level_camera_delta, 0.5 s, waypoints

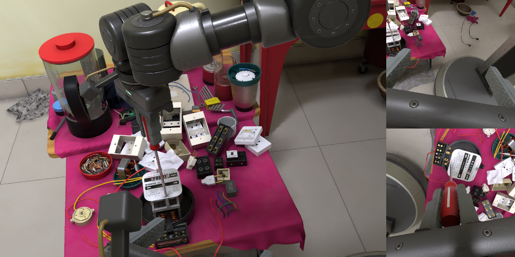R -123 524 591, 0 100 0, -62 0 79, 20. L -18 379 250, 39 49 78, 91 -5 -42, 110. Camera 808, -6 66 75, 100 9 0

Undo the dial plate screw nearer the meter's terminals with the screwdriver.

R507500498500365501480 L500500500
